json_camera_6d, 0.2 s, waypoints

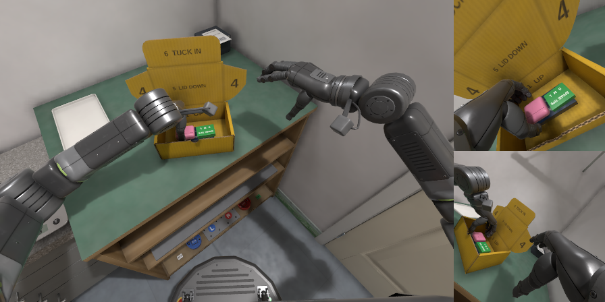R 123 -133 518, -42 16 89, -61 -78 -15, 96, tips 15 -12 123, 21 106 124, 4 106 125, -12 107 122, -28 104 102. L -134 -65 632, 0 52 85, 14 85 -52, 62, tips 15 -8 124, 21 -85 125, 4 -85 125, -12 -86 122, -27 -88 109. Base. Head -2 52. Camera 1365, -1 -58 -82
{"right": {"position": [0.123, -0.133, 0.518], "rotation": [-0.670, 0.609, -0.425, -0.612, -0.777, -0.149], "gripper": 0.096, "thumb": [0.015, -0.012, 0.123], "index": [0.021, 0.106, 0.124], "middle": [0.004, 0.106, 0.125], "ring": [-0.012, 0.107, 0.122], "little": [-0.028, 0.104, 0.102]}, "left": {"position": [-0.134, -0.065, 0.632], "rotation": [0.990, -0.117, 0.075, 0.139, 0.845, -0.516], "gripper": 0.062, "thumb": [0.015, -0.008, 0.124], "index": [0.021, -0.085, 0.125], "middle": [0.004, -0.085, 0.125], "ring": [-0.012, -0.086, 0.122], "little": [-0.027, -0.088, 0.109]}, "base": [0.000, 0.000, 0.000], "head": [-0.036, 0.909]}

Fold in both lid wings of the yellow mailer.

{"right": {"position": [0.123, -0.133, 0.518], "rotation": [-0.670, 0.610, -0.424, -0.612, -0.777, -0.149], "gripper": 0.096, "thumb": [0.015, -0.012, 0.123], "index": [0.021, 0.106, 0.124], "middle": [0.004, 0.107, 0.125], "ring": [-0.012, 0.107, 0.121], "little": [-0.028, 0.104, 0.103]}, "left": {"position": [-0.132, -0.081, 0.606], "rotation": [0.990, -0.116, 0.076, 0.138, 0.874, -0.467], "gripper": 0.062, "thumb": [0.015, -0.008, 0.124], "index": [0.021, -0.085, 0.125], "middle": [0.004, -0.085, 0.125], "ring": [-0.013, -0.085, 0.122], "little": [-0.027, -0.087, 0.109]}, "base": [0.000, 0.000, 0.000], "head": [-0.036, 0.909]}
